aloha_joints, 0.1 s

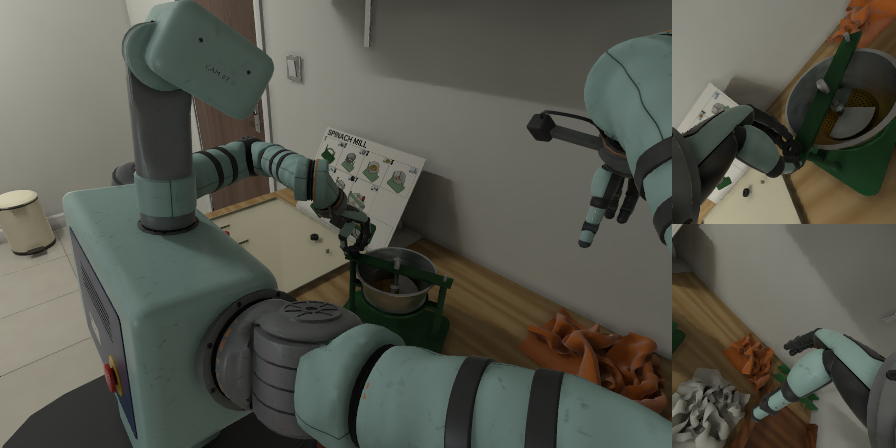R joints 80 99 -31 111 130 -109 74, 442 -348 397, 0 0 -100, 100 0 0, 81, tips 13 -10 103, 18 89 104, 3 89 105. L joints 83 45 -61 132 99 -128 139, 414 52 177, -1 0 -100, -100 6 1, 22, tips 13 -19 104, 18 -55 105, 3 -52 106. Torso joints 231. Base. Camera -69 -441 629, 57 65 -50, 75 -66 0
[1.450, 0.788, -1.070, 2.300, 1.731, -2.231, 2.418, 0.27, 0.013, -0.019, 0.104, 0.018, -0.055, 0.105, 0.003, -0.052, 0.106, 1.401, 1.725, -0.549, 1.945, 2.277, -1.904, 1.285, 1.00, 0.013, -0.010, 0.103, 0.018, 0.089, 0.104, 0.003, 0.089, 0.105, 0.231, 0.000, 0.000, 0.000]

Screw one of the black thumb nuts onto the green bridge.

[1.220, 0.798, -0.834, 2.311, 1.591, -2.008, 1.748, 0.05, 0.014, -0.032, 0.102, 0.017, -0.046, 0.103, 0.004, -0.049, 0.104, 1.398, 1.727, -0.549, 1.946, 2.276, -1.901, 1.282, 1.00, 0.013, -0.010, 0.103, 0.018, 0.089, 0.104, 0.003, 0.089, 0.105, 0.231, 0.000, 0.000, 0.000]
